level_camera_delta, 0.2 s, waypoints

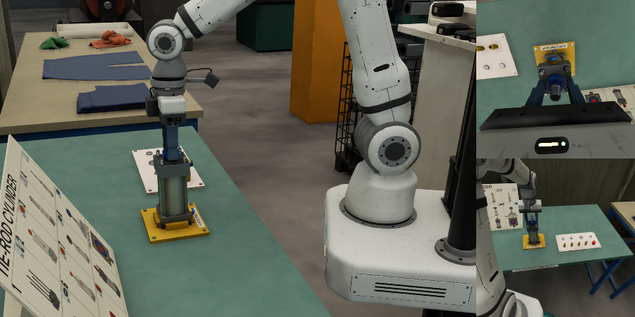R -134 398 993, -1 100 -1, 29 -1 -96, 42. Base. Camera 573, 0 39 92, 100 -1 0

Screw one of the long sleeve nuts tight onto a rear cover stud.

R500478501500500499500
